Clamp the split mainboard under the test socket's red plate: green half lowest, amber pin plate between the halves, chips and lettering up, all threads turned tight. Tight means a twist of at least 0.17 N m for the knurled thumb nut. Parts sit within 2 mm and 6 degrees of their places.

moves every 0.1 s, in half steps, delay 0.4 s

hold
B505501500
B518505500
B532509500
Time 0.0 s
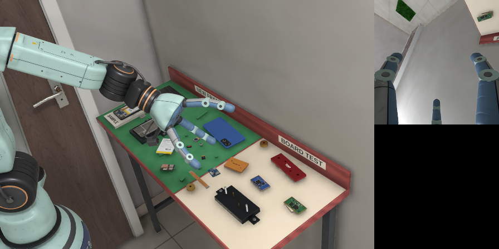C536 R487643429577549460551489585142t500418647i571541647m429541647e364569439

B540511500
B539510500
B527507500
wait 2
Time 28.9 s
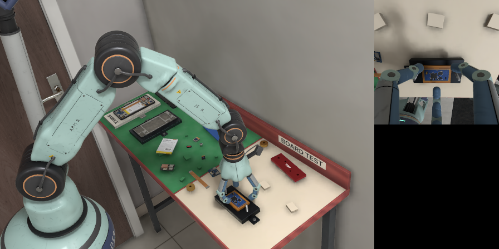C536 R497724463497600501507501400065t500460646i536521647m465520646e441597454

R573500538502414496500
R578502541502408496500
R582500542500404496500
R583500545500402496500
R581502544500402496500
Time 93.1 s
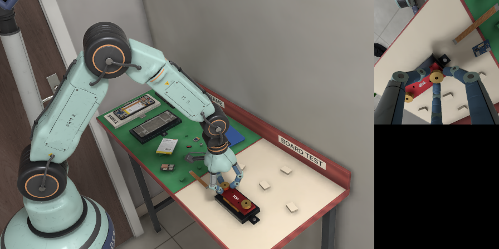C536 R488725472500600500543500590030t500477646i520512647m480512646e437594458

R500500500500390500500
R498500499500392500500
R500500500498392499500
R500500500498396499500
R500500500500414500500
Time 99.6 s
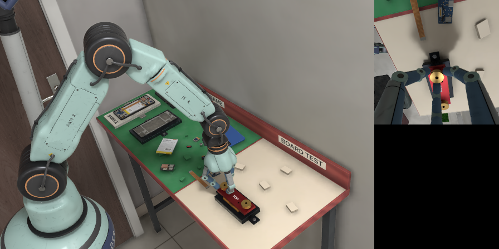C536 R488725472500600500600500509030t500477646i520511646m480512646e437594458

R500500500500392500500
R500500500500390500500
R500500500500392500500
R500500500500392500500
R500500500500392500500
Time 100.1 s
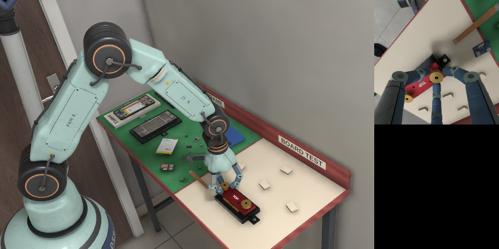C536 R488725472500600500543500590030t500477646i520511646m480512646e437594458

R500500500500390500500
R500500500500392500500
R500500500501392498500
R500500500501394498500
R500500500498414499500
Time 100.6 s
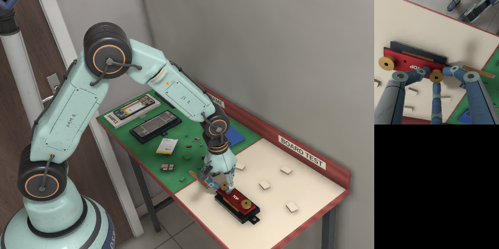C536 R488725472500600500445500583030t500477646i520511646m480512646e437594458

R500500500498436499500t500504500i496498500m504497500
R500500500500458500500
R500500500500480500500t500504500
R500500500500498500500t500499500i496498500m504498500
R500500500500512500500t500502499i498498499m503498499
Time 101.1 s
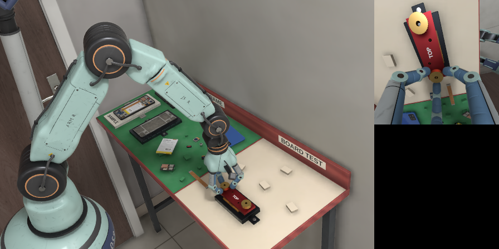C536 R488725472500600500400500507030t500477646i520511646m480512646e437594458

R500500500500532500500t500508497i492495496m509495496
R500500500500552500500t500513495i486492492m514492492
R500500500500578500500t500510496i489495494m511493494
R500500500500598500500
R500500500500606500500i488495494m511492494
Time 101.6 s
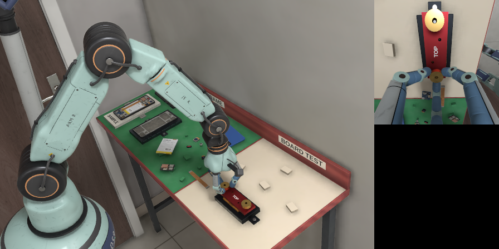C536 R488725472500600500400500501024t500479647i517509647m483510647e437594458

R500500500500608500500t500510496i486494494m512491493
R500498500500610500500t500511495i485494493m514490492
R500498500500610500500t500512494i484493492m515489491
R500500500500610500500
R500500500500610500500
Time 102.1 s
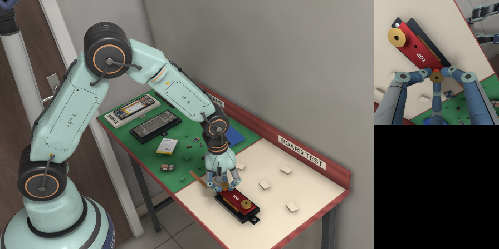C536 R488725472500600500433500574021t500481646i516508646m484510646e437594458

R500498500500610500500
R500498500500608500500
R500500500500610500500
R500500500501612498500
R500498500501608498500
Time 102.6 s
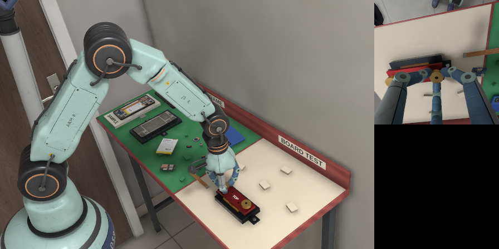C536 R488725472500600500530500595021t500481646i516508646m484510646e437594458

R500498500502610501500
R500500500502610501500
R500500500500608500500t500511495i484494492
R500498500500608500500
R500498500500610500500
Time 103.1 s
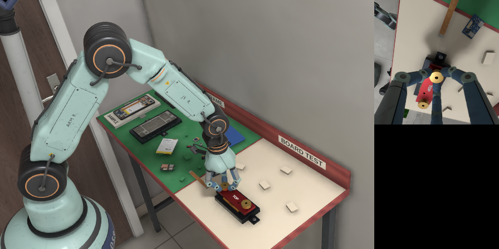C536 R488725472500600500597500523021t500481646i516508646m484510646e437594458

R500500500500608500500
R498500499500610500500
R498498499500610500500
R500498500500610500500
R500500500500610500500
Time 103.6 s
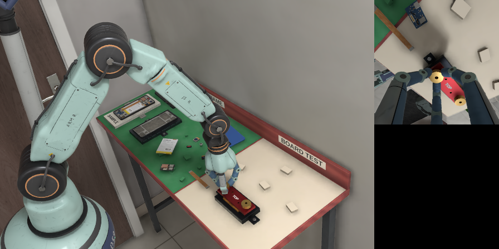C536 R488725472500600500570500428021t500481646i516509646m484509646e437594458

R498500499500608500500m515488491
R498498499500610500500
R500498500500606500500
R499500502500590500500
R499500502500570500500
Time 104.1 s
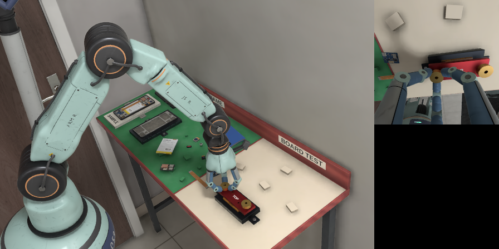C536 R488726472500600500473500404021t500481646i516509646m484509646e437594458

R500498500500540500500
hold
Rt500509496i486496493m513490492
Rt500507497i489497495m510492494
hold
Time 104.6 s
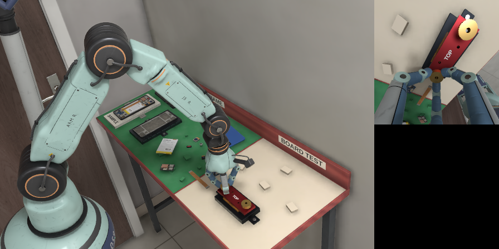C536 R488726472500600500411500454021t500481646i516509646m484509646e437594458

hold
R499498502
hold
Rt500508496i489495494m512492493
Rt500510496i487494493m514491492
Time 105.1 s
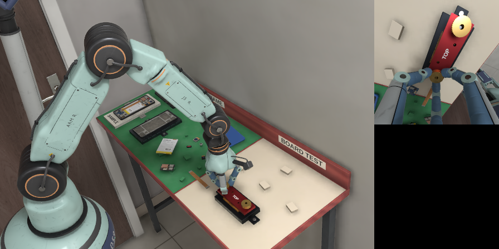C536 R488725472500600500410500455022t500481646i515510646m483509646e437594458

Rt500511495i485493492m515491491
Rt500512495i485492492m516490491
R499498502500498500500t500506498i492496496m508495496
R497498501500492500500t500499500i500500501m500500501
R497498501500478500500t500498500i502501500m498501500
R500498500500458500500t500498500i502501500m498501500
R500500500500434500500i501501499
R500500500500412500500
R500500500500398500500
R500500500500392500500
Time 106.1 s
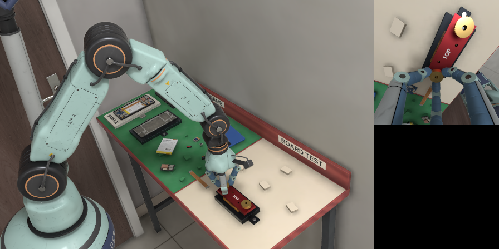C536 R488725472500600500417500445025t500479646i517511647m482509647e437594458

R500500500500392500500
R500500500500390500500i501500500m499501500
R500500500500392500500t500499500m499502500
R500500500500392500500i501500500
R500500500500390500500m499501500
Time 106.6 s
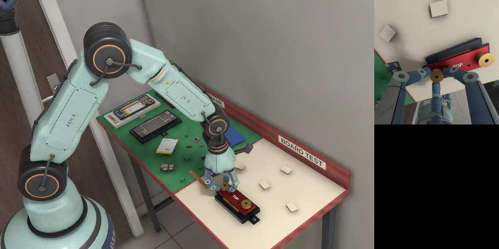C536 R488725472500600500491500400027t500478646i518512646m481510647e437594458

R500500500500392500500
R500500500500394500500i501500500
R500500500500392500500
R500500500500392500500
R500500500500392500500
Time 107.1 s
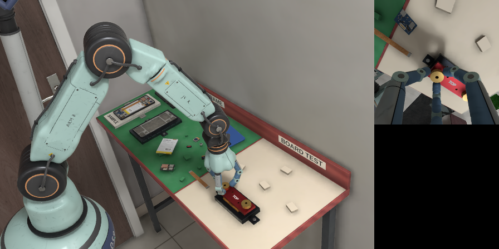C536 R488725472500600500581500441029t500477646i519512646m480511647e437594458

R500500500500392500500
R500500500500390500500
R500500500500392500500
R500500500500390500500
R500500500498392499500
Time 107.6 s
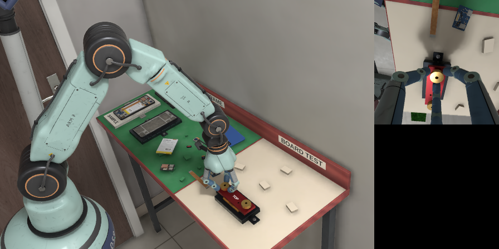C536 R488725472500600500592500539030t500477646i520512646m480511647e437594458

R500500500498392499500
R500498500500392500500
R500498500500390500500
R500500500500392500500
R500500500500392500500
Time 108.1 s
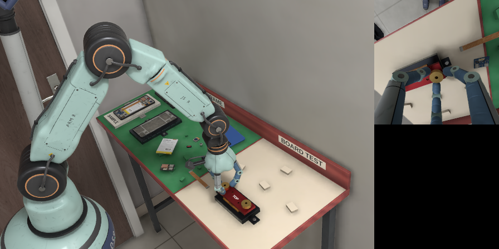C536 R488725472500600500514500599030t500477646i520512646m480511647e437594458

R500500500500394500500
R500500500500392500500
R500500500500402500500
R500500500500422500500
R500500500500446500500t500505500i497498500m505498500
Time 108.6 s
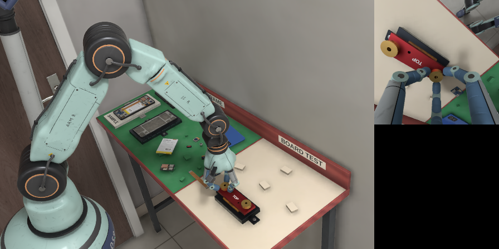C536 R488725472500600500422500563030t500477646i520512646m480511647e437594458

R500500500500470500500
Rm505498500
R500500500500504500500t500499500i497498501m502499500
R500500500500522500500t500501499i500499500
R500502500500542500500t500507497i494496497m508495496
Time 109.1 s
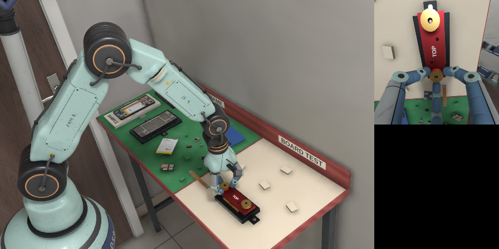C536 R488725472500600500400500496027t500479647i519511646m482511647e437594458

R500502500500566500500t500512495i488493493m513491492
R500500500500590500500t500515494i484492491m517489490
R500500500500604500500t500514494i485492492m515489491
R500500500500608500500
R498500499500610500500
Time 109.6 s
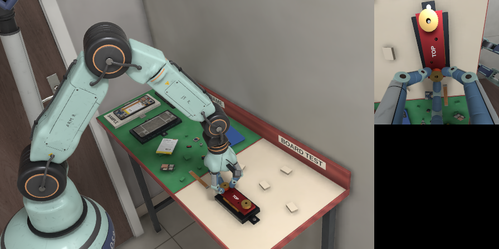C536 R488725472500600500401500516022t500481646i517509646m484510647e437594458

R498500499500610500500m515488491
R500500500500608500500
R500500500499608502500
R498500499500608500500
R498500499500610500500
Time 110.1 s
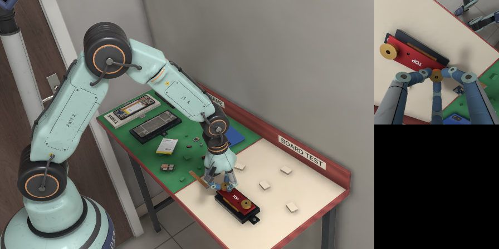C536 R488725472500600500459500591020t500482646i515510646m485510646e437594458

R498500499502610501500
R498500499502608501500
R498500499500610500500
R499500502500608500500
R499500502500610500500i487490492m515488491
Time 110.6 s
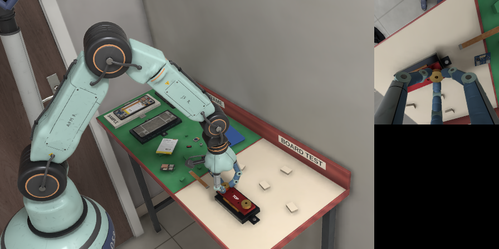C536 R488725472500600500557500582020t500482646i515510646m485510646e437594458

R498500499500610500500
R498500499500608500500
R499500502500612500500
R499500502500608500500
R499500502501610498500
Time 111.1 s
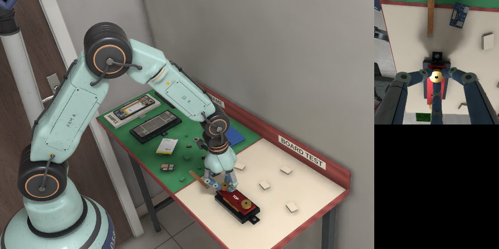C536 R488725472500600499600500493020t500482646i515510646m485510646e437594458

R499500502501608498500m514487491
R500500500500608500500
R500500500500608500500
R499500502500610500500
R499500502501610498500
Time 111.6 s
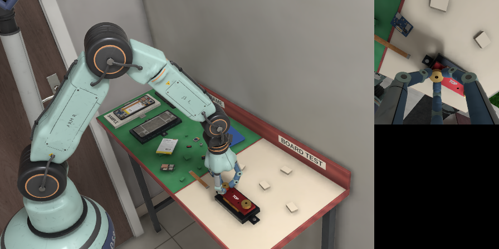C536 R488725472500600500544500410021t500482646i516510646m485510646e437594458

R500500500500610500500
R500500500500600500500
R500500500500582500500
R500500500500556500500
R500500500500524500500
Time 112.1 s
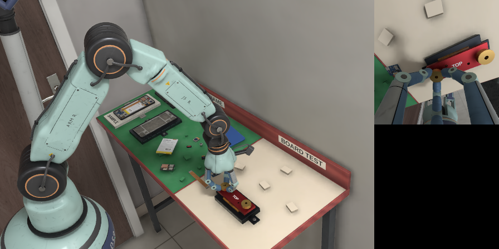C536 R488725472500600500445500416021t500482646i516510646m485510646e437594458

hold
hold
hold
hold
hold
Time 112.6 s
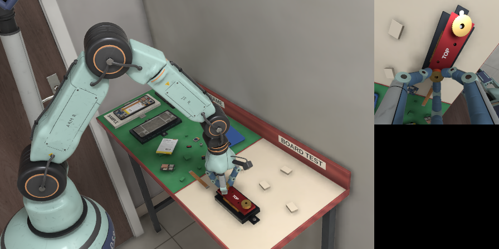C536 R488726472500600500410500455021t500482646i515510645m484509646e437594458

hold
R500500500500496500500t500507497i494495497m507493496
R500500500500486500500t500499500i499500500m501500500
R500500500500468500500t500498500i502501500m498501500
R500500500500448500500t500497500i503501500m497502500
R500502500500422500500
R500502500500402500500
R500500500500394500500
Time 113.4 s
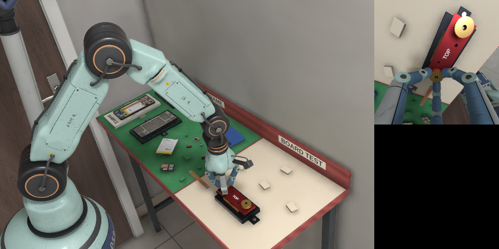C536 R488725472500600500417500444024t500480647i516511646m483510647e437594458

R500500500500390500500
R500500500500392500500t500499500i501500500m499500500
R500500500500392500500
R500500500500390500500
R500500500500390500500i501500501
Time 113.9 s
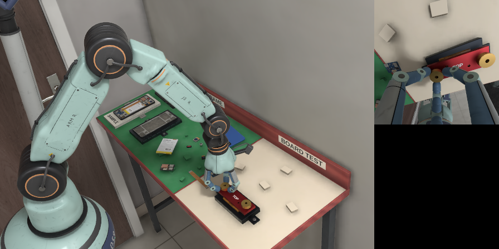C536 R488726472500600500491500400028t500478647i519511646m481511647e437594458

R500500500500392500500
R500500500500392500500
R500500500500390500500
R500500500500392500500
R500500500500390500500
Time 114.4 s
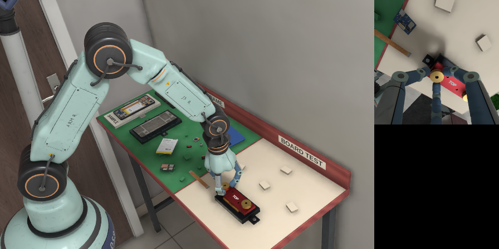C536 R488726472500600500580500441030t500477647i520511647m480511647e437594458

R500500500500392500500
R500500500500390500500
R500500500500390500500
R500500500500390500500
R500500500500394500500
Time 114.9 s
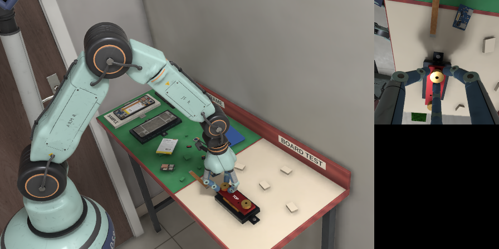C536 R488726472500600500592500538030t500477647i520511647m480511647e437594458

R500500500500392500500
R500500500500392500500
R500500500500390500500
R500500500500390500500
R500500500498390499500
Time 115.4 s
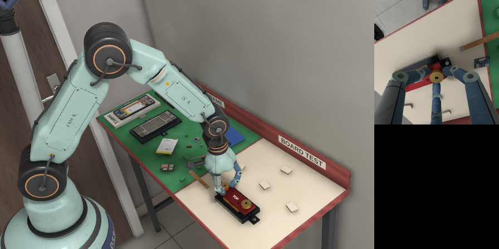C536 R488726472500600500515500599030t500477647i520511647m480511647e437594458

R500500500498390499500
R500500500500392500500
R500500500500396500500
R500500500500414500500
R500500500500436500500t500505500i495498500m504498500
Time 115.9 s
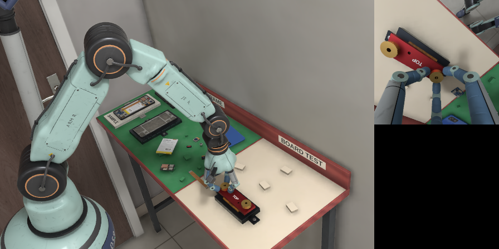C536 R488726472500600500422500563030t500477647i520511647m480511647e437594458

R500500500500460500500
R500500500500480500500t500505500i495497500m504498500
R500500500500496500500t500500499i499499500m505498500
R500500500500512500500t500504498i495497497m505498498
R500500500500532500500t500509496i489493494m511494494
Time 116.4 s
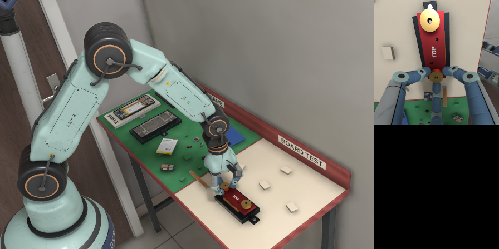C536 R488726472500600500400500497025t500479647i518510647m482510647e437594458

R500502500500552500500t500511496i487493493m511493493
R500500500500578500500
R500500500500598500500
R500500500500606500500i487494494m511492494
R500500500500610500500t500511496i485493493m513491493
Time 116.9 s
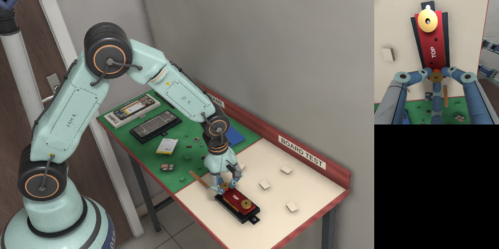C536 R488726472500600500401500517021t500481646i517509647m484510646e437594458

R500500500500610500500t500512495i483492492m515490492
R500500500500610500500t500512494i483492491m515489491
R500500500500608500500
R500500500500608500500
R500498500500610500500
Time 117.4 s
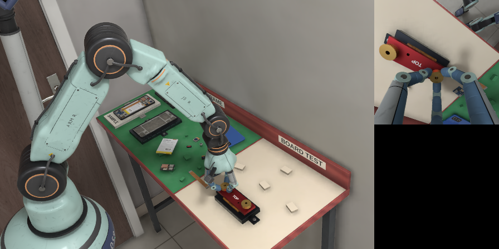C536 R488726472500600500459500591021t500482646i516509646m484510646e437594458

R500498500500608500500
R500500500500608500500
R501500498500608500500
R501498498501608498500
R501498498501608498500
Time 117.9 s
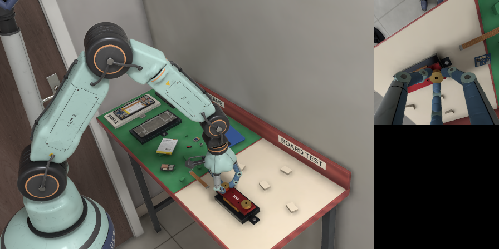C536 R488726472500600500558500582021t500482646i516509646m484510646e437594458

R501500498500610500500
R501500498500608500500
R499498497500608500500i482493491m515489491
R498498499500608500500
R498500499500600500500
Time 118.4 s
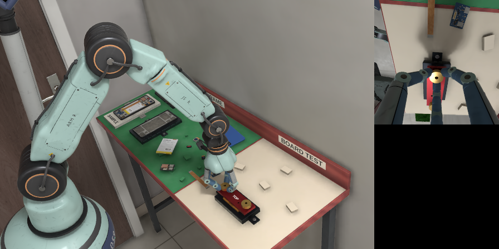C536 R488726472500600500600500493021t500482646i516509646m484510646e437594458

R498498499500592500500
R498498499500578500500
R498500499500560500500
R498498499500534500500i481495491m514487491
hold
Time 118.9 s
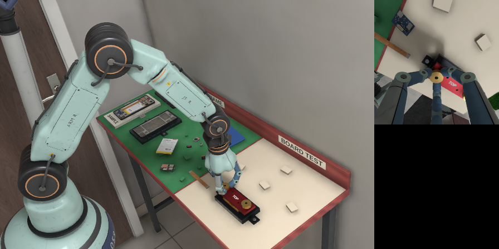C536 R488726472500600500551500414021t500482646i516508647m484510646e437594458

R498500499500502500500
Rt500512495i480496490m513485491
R498498499500504500500
R498498499500526500500
R498498499500550500500
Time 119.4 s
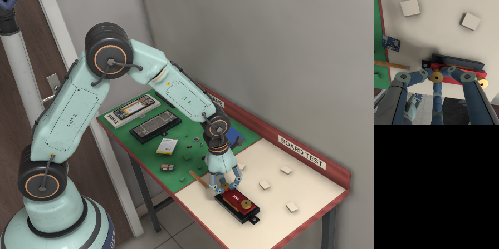C536 R488726472500600500525500403021t500482646i517508647m485511646e437594458

R497498501500570500500
R497498501500584500500
R497498501500578500500i480496490m512485491
R502498501500562500500
R502498501500538500500i483493491m509483492
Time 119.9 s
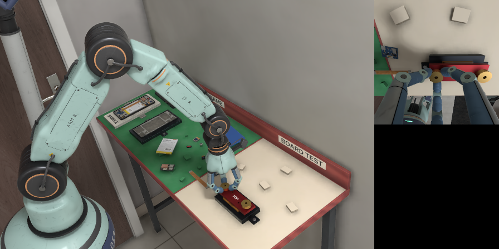C536 R488726472500600500492500400021t500482646i516508647m485510646e437594458

hold
hold
R502498501500496500500t500510496i487495494m509490494
R502498501500486500500t500503498i496498498m502495498
R500498500500468500500t500499500i501500500m499500500
